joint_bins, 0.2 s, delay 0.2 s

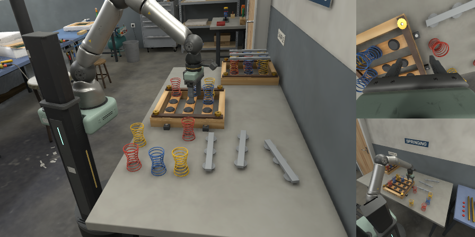R joints 62 31 -25 98 16 54 -3, 129 -520 159, 1 0 -100, -100 0 -1, 73. Torso joints 489. Base. Camera -841 -911 628, 79 39 -48, 41 -91 -6

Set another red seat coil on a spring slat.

140 133 129 131 132 120 114 170 128 128 128 128
